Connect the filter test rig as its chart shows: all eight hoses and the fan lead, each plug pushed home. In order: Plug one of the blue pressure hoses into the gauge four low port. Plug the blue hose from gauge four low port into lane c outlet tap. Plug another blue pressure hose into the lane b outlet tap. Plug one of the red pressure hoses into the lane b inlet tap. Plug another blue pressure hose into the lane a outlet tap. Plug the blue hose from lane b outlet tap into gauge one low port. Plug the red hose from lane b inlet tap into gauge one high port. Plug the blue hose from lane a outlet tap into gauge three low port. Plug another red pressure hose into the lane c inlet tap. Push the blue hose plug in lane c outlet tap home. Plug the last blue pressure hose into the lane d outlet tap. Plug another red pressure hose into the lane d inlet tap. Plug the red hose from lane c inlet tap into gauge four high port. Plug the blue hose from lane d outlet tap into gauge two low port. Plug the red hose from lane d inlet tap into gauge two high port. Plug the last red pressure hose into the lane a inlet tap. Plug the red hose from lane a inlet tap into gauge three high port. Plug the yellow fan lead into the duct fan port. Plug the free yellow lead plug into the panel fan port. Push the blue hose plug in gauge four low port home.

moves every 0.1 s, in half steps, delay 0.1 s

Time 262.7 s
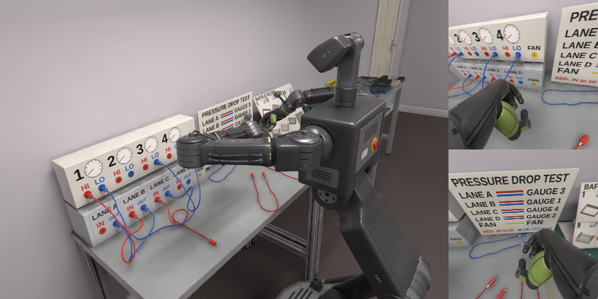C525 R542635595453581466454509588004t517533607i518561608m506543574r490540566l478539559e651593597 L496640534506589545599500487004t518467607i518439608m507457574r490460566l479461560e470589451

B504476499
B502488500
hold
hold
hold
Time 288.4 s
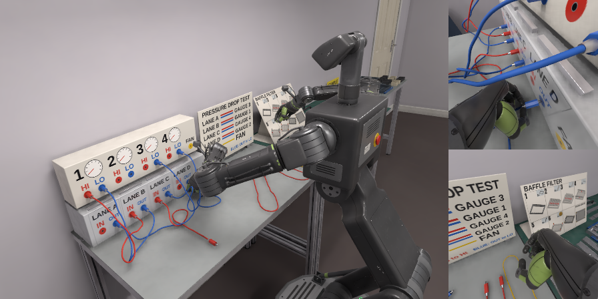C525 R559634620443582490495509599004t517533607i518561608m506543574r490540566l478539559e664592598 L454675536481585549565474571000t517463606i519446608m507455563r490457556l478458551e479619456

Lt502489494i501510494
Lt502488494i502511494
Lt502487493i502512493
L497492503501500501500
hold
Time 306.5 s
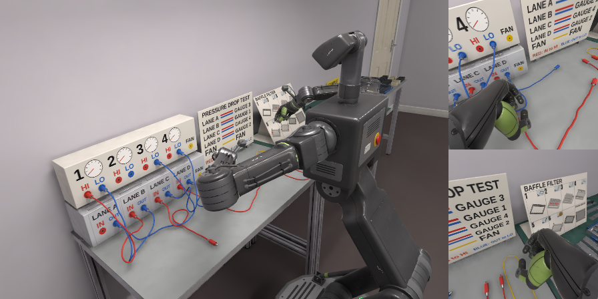C525 R559634620443582490495509599004t517533607i518561608m506543574r490540566l478539559e663592598 L491654505533592523559499419005t517468607i518439608m506457574r490460566l478461559e488595401

L497506448501546499500
L496506449501544499500
L496506446500546497500
L493510440500550497500
L492514436502554496500
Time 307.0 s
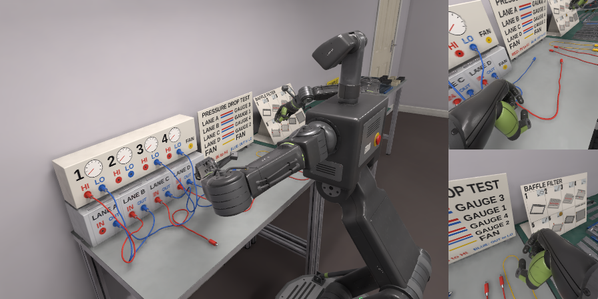C525 R559634620443582490495509599004t517533607i518561608m506543574r490540566l478539559e663592598 L489657491540591509524499403005t517468607i518439608m506457574r490460566l478461559e494593394

L488518432502556496500
L482520429500558497500
L474526428500558497500
L465534428499558499500
L460540431497556497500
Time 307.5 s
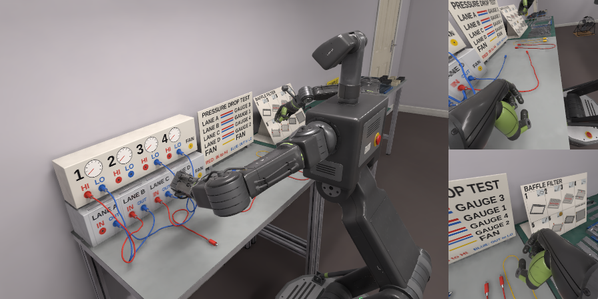C525 R559634620443582490495509599004t517533607i518561608m506543574r490540566l478539559e663592598 L483664471542590488472500404005t517468607i518439608m506457574r490460566l478461559e491595397

L455544432497554497500
L452546438497550500500e469516549
L454544442499544501500e469514551
L462532456499534501500e479514539
L475522471497524500500
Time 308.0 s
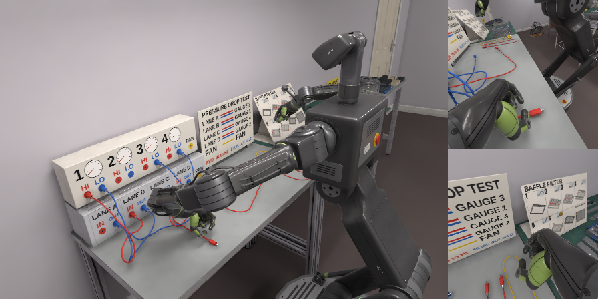C525 R558634620443582490495509599004t517533607i518561608m506543574r490540566l478539559e663592598 L471675455535589472436501423005t517468607i518439608m506457574r490460566l478461559e484599409

L488512484499514501500
L496504493499506501500
hold
hold
hold
hold
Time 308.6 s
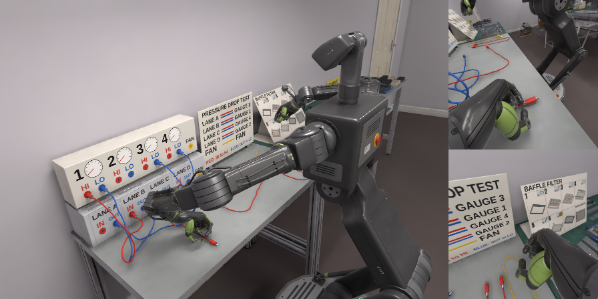C525 R559634620443582490495509599004t517533607i518561608m506543574r490540566l478539559e663592598 L469677453533589469431500428005t517468607i518439608m506457574r490460566l478461559e483600411

hold
L504498502
hold
hold
L506502503
L511508506500498500500
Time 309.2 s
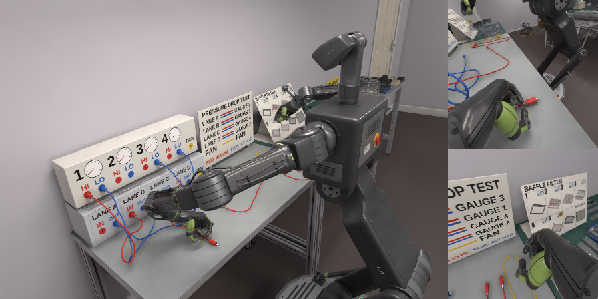C525 R559634620443582490495509599004t517533607i518561608m506543574r490540566l478539559e663592598 L469677453533589469431500427005t517468607i518439608m506457574r490460566l478461559e483600411

L515510508
L514510506501498501500
L511514506
L508516506
L508514506
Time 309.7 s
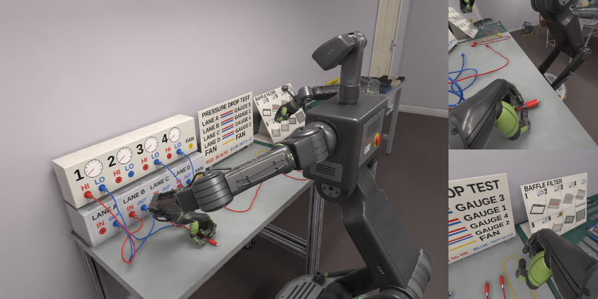C525 R559634620443582490495509599004t517533607i518561608m506543574r490540566l478539559e663592598 L472681455533589469432500427005t517468607i518439608m506457574r490460566l478461559e483602411

L506512503
L509506495
L513504490
L512504489t499495501i500504501
Lt500496501
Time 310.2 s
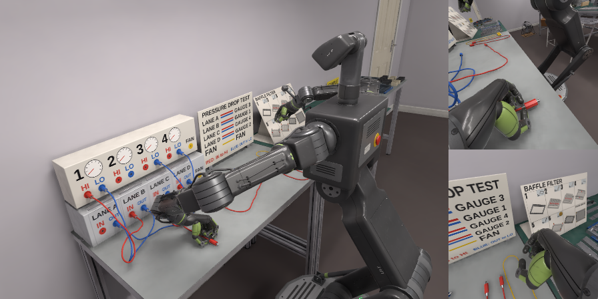C525 R559634620443582490495509599004t517533607i518561608m506543574r490540566l478539559e663592598 L474682455533589470432500426003t517466606i518440607m506457574r490460566l478461559e483602410

Li500504501
Lt500500499i500501499
Lt500495497i501506497m500500498r500500498l501500498
Lt501490495i502510495m500500497r500500497
L502498496t501489494i502511494m500500497l501500497
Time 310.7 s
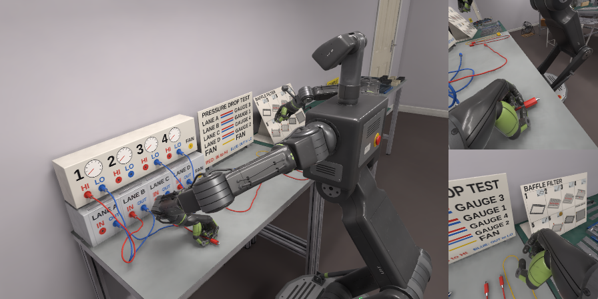C525 R559634620443582490495509599004t517533607i518561608m506543574r490540566l478539559e663593598 L474683455533589470432500426000t518463605i519445606m507457572r490460564l479461558e483602410

L503482497t501490495m500500497r500500497
L501466499t501492497i502507497m500500497r500500497l501500497
L501456499t500496499i501504499m500500497
L501464499t500497499m500500497r500500497l500500498
L501480499t500496498m500500497l500500498
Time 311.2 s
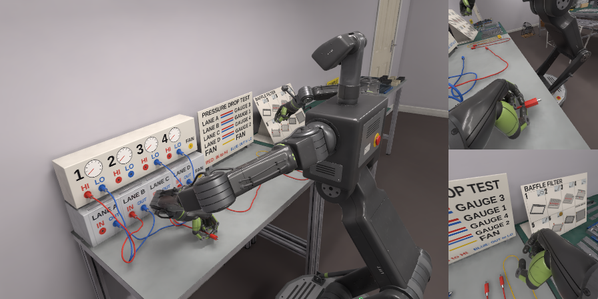C525 R559634620443582490495509599004t517533607i518561608m506543574r490540566l478539559e663592598 L474675454533589470432500426000t518462605i520445607m507456568r490460560l479461554e485599407

Lm500500497r500499497l500500498
Lm500500497l500499498
hold
L507496507500492500500m500499498r499499499
L515488522500478500500
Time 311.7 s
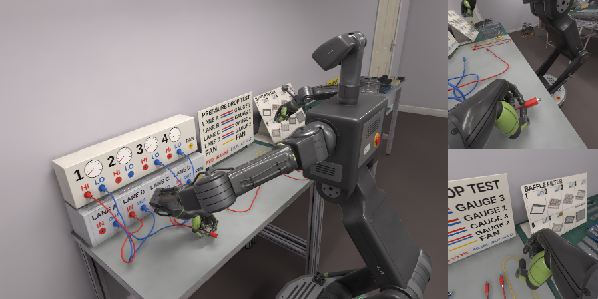C525 R558634620443582490495509599004t517533607i518561608m506543574r490540566l478539559e663592598 L474675455534589470434500425000t518462605i519445607m507456564r490459557l479460552e485599407

L523480536500462500500m500499499r500499499l500499499
L531472550500448500500
L534466562501440501500t500495498i500505498r500499499l500499499
L531462567503438503500t501493497i501507497
L528460570503436503500t501492496i501508496
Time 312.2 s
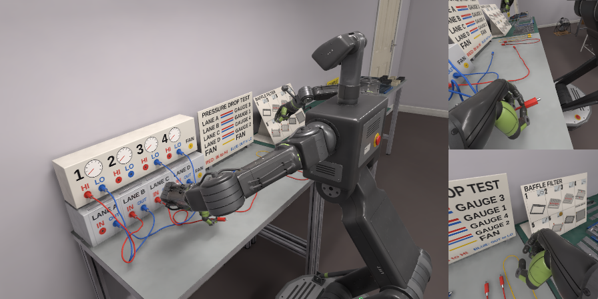C525 R559634620443582490495509599004t517533607i518561608m506543574r490540566l478539559e663592598 L482667470543590489475499403000t518462606i519445607m507455563r490458556l478459551e491595397

L523458571503436503500t501491495i502509495
L518458568501438504500t501489494i502510494r500499500
L515458566500440503500t501488494i502511494
L512460563500442503500
L508464555500448503500
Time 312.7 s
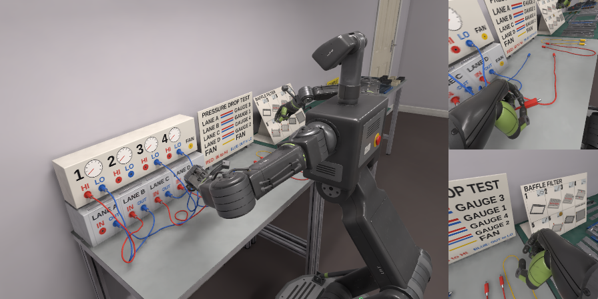C525 R559634620443582490495509599004t517533607i518561608m506543574r490540566l478539559e663592598 L486657490540591512532499405000t517462606i520446607m507455563r490457556l478458551e495593392

L506468550501452501500t502488494
L503470547500452500500
L500470547497452500500
L499470545497450500500e469502534
L493468548499442499500e462498547
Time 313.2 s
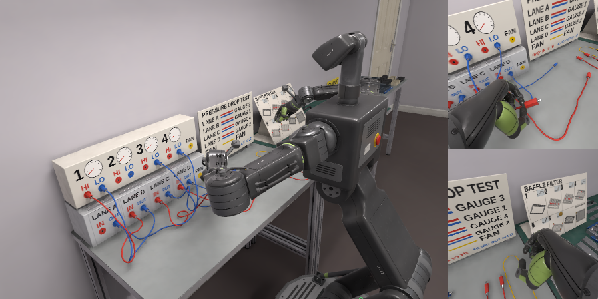C525 R559634620443582490495509599004t517533607i518561608m506543574r490540566l478539559e663592598 L486649503530592526570498428000t517461606i520445608m507455563r490457556l478458551e491593397

L489466549497436497500e456506567
L485468545497432494500e452506581
L480472540499428493500
L476476533500428492500
L472480526502430490500
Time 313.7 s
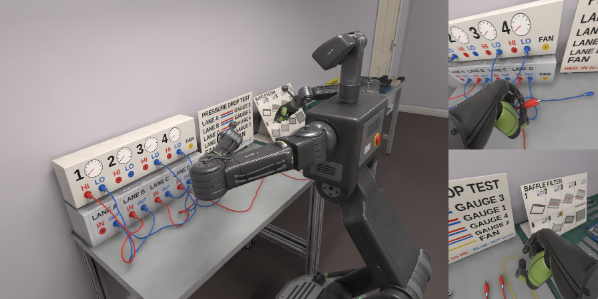C525 R559634620443582490495509599004t517533607i518561608m506543574r490540566l478539559e663592598 L480641516514591540598492484000t517461606i520445608m507455563r490457556l478458551e479594418

L467482517502430490500
L461486514503430489500e482496577
L453490511506432489500
L443492510507434490500
L428494511509438492500
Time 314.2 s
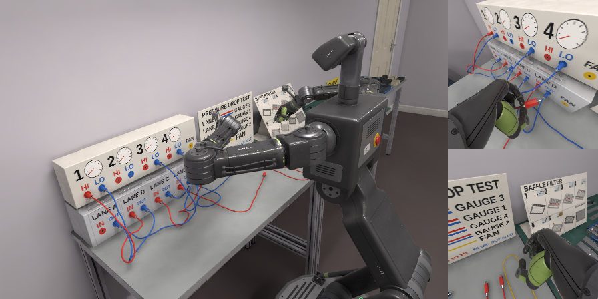C525 R559634620443582490495509599004t517533607i518561608m506543574r490540566l478539559e663593598 L467638520494588547587482545000t517461606i520445608m507455563r490457556l478458551e474595436

L415500514510444493500t502489494
L409508526510458496500t502488493i501512493e497504538
L411514537507472499500e499504545
L431514538504484499500e500504547
L457510530501492499500
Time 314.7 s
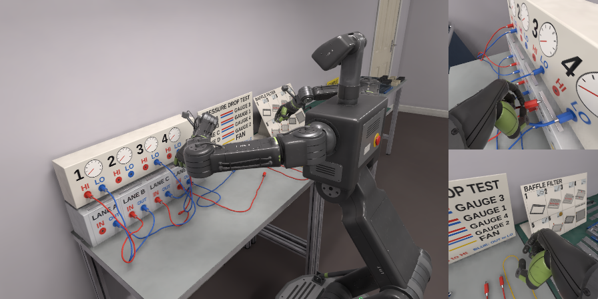C525 R559634620443582490495509599004t517533607i518561608m506543574r490540566l478539559e664593598 L444641528481585549566474571000t517461606i521446608m507455563r490457556l478458551e473596448

L480504516
L493500504t502489494i500511494
Lt501493497i499507496
Lt501495498i499505497
hold
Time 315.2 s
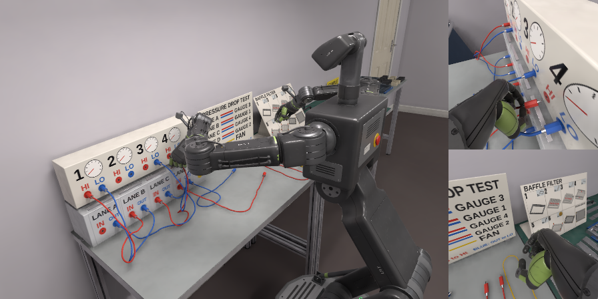C525 R559634620443582490495509599004t517533607i518561608m506543574r490540566l478539559e664593598 L441641531481585549565474572000t516462606i519445608m507455563r490457556l478458551e473596451

Lt502494497i501506497
hold
hold
hold
hold
hold
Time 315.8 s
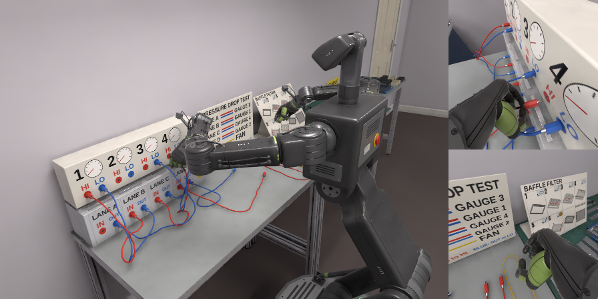C525 R559634620443582490495509599004t517533607i518561608m506543574r490540566l478539559e664593598 L441641531481585549565474571000t516462606i519445608m507455563r490457556l478458551e473596451

L502498496
hold
L500498497
hold
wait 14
L493496501
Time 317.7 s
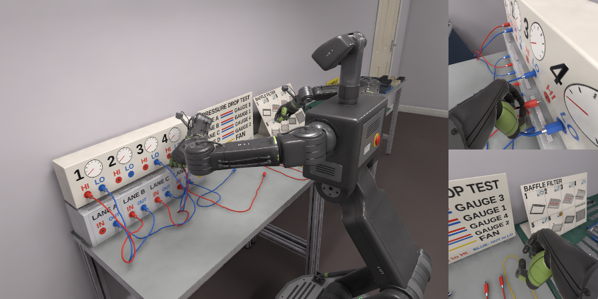C525 R559634620443582490495509599004t517533607i518561608m506543574r490540566l478539559e664593598 L441641530481585549565474571000t516462606i519445608m507455563r490457556l478458551e473596450

L484494504
L486496505
L493498504
L496498504
L496496504
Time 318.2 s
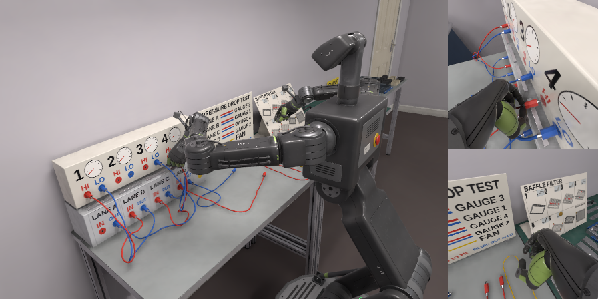C525 R559634620443582490495509599004t517533607i518561608m506543574r490540566l478539559e664593598 L438641532481585549565474572000t516462606i519445608m507455563r490457556l478458551e473596452

L497492503
L501488504
L503484506t502493497i501507496
L503484506t502492496i502509495
Lt502491495i502510494
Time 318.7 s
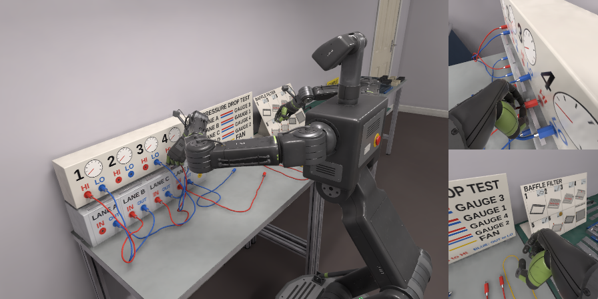C525 R559634620443582490495509599004t517533607i518561608m506543574r490540566l478539559e664593598 L438639533481585549565474572000t516462606i519445608m507455563r490457556l478458551e474595453

Lt502490494i502511493
Lt502489494i502512493
Lt502488494i502513492
hold
hold
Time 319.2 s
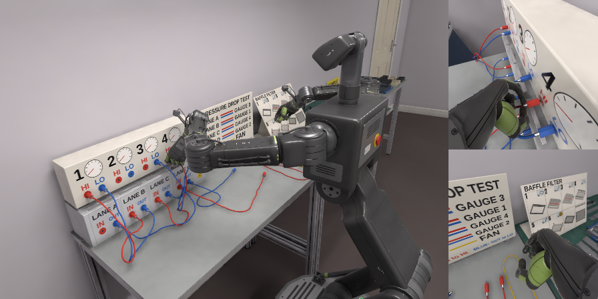C525 R559634620443582490495509599004t517533607i518561608m506543574r490540566l478539559e663593598 L438639533481585549565474572000t517460605i520445608m507455563r490457556l478458551e474595454

L499496501
hold
hold
L498494504
L497492508
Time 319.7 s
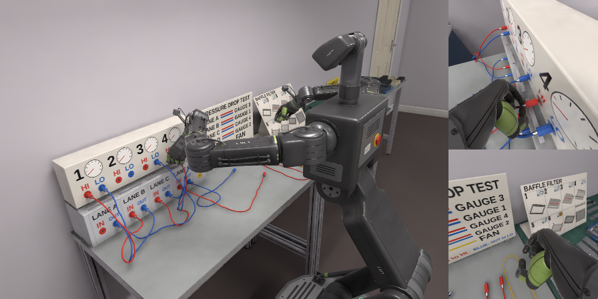C525 R559634620443582490495509599004t517533607i518561608m506543574r490540566l478539559e663593598 L438638533481585549565474572000t516460605i519445608m507455563r490457556l478458551e474595454

L494492511
L490492515
L488492517
L485492517
L487494515
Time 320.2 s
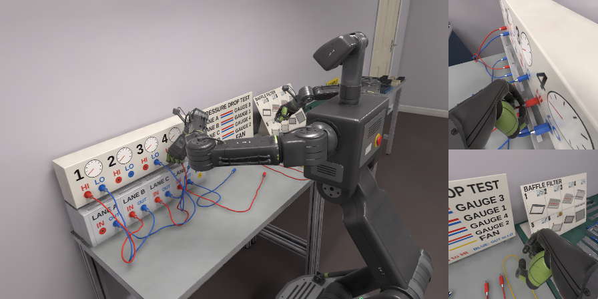C525 R559634620443582490495509599004t517533607i518561608m506543574r490540566l478539559e663593598 L437638535481586548564474572000t516460605i519444608m507455563r490457556l478458551e474595456

L485490517
hold
L487490515
L493492510
L497494503
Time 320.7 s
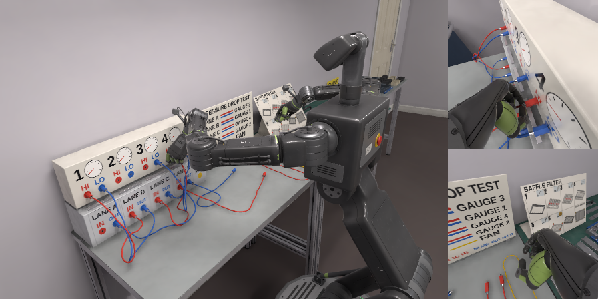C525 R559634620443582490495508599004t517533607i518561608m506543574r490540566l478539559e663593598 L437638535481586548564474572000t516460605i518444608m507455563r490457556l478458551e474595456

L501494499
L504496493
hold
L504496496
Lt502493497i502510495
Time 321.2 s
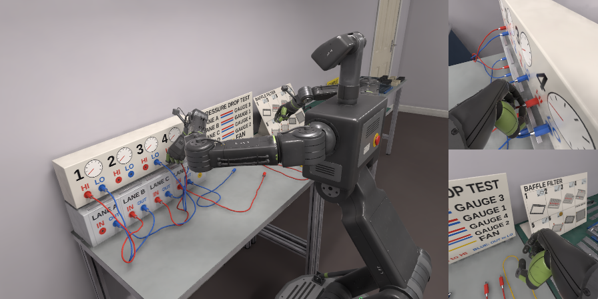C525 R559634621443582490495509599004t517533607i518561608m506543574r490540566l478539559e664593598 L437638534481585549565474571000t516460605i519444608m507455563r490457556l478458551e473596454

Lt502495497i502508495
Lt502493496i502510494
Lt502491495i502511493
Lt502491495
Lt502495497i502507495m500500503r500501502l500501501
Lt501503500i499498498m500501506r500501503l501502505
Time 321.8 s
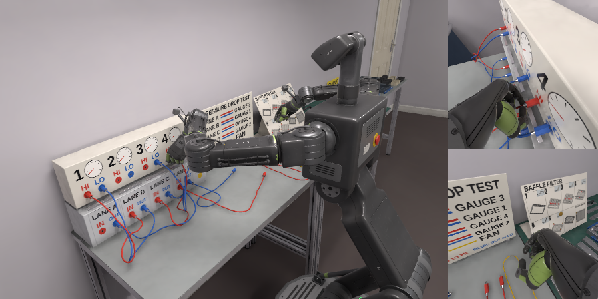C525 R559634620443582490495509599004t517533607i518561608m506543574r490540566l478539559e664593598 L437638534481585549565474571000t517461605i520445609m507455563r490457556l478459551e474596454

Lt501509501i499492499m500501510r500502508l501503506
Lt500510502i499491500m500501508r500502507l501501507
Lt500507501i498493500m500500506
Li499498500r500501503
Li499500500l500500501
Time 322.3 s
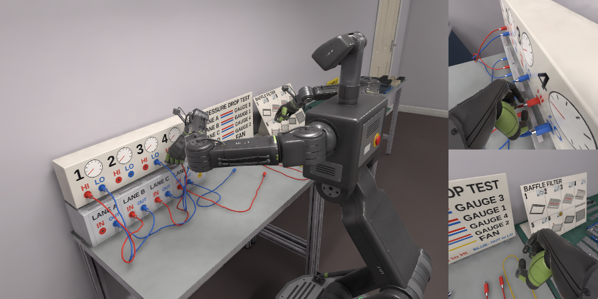C525 R559634620443582490495509599004t517533607i518561608m506543574r490540566l478539559e664593598 L438638534481585549565474571009t518470607i518435608m507457574r490460565l479461559e474596454

L504498496
L522488482500498500500
L543474470e498486477
L573466472497510503500e498482474
L597464480494522505500e498482480
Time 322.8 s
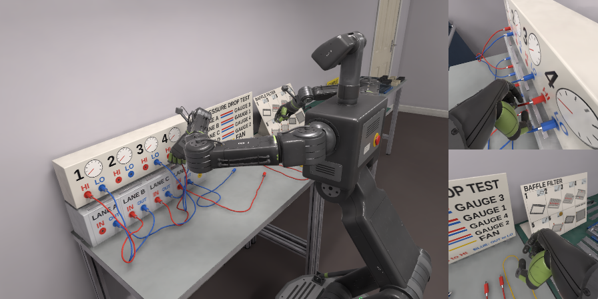C525 R559634620443582490495509599004t517533607i518561608m506543574r490540566l478539559e664591598 L444634530480585548565474572009t518471607i517435608m507456575r490460566l479461560e473593450

L606478499493532507500
L604494517491540508500t500498500i500501500
L597510533493548510500t500496499i501504499m500500499r500500499
L586526542493550510500t500497500i501503500r500499500
L578538548494552508500t500496498i501504498r500500499l500500499e503510533
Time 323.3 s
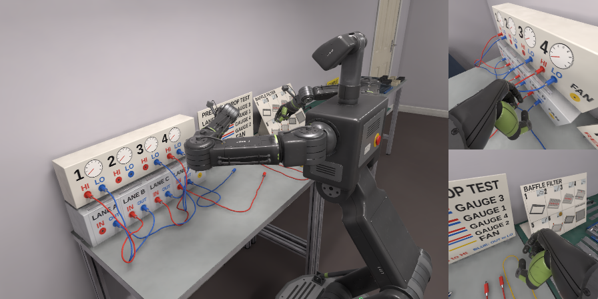C525 R559634621443582490495509599004t517533607i518561608m506543574r490540566l478539559e664593598 L472633534490587548588485545006t518468606i518438608m507456574r490460566l479461560e473594454

L569546550496552507500t500499500i500501500m499500500r500500501l501500500e505514531
L562552554497550508500t500498499i500504499m500500499r500500499l500500499e505522531
L558558558498550507500t500501501i500499501m500500501r500500501l500500501e507526534
L551564562500548508500i500499501m500500501e510528537
L542568565501546507500
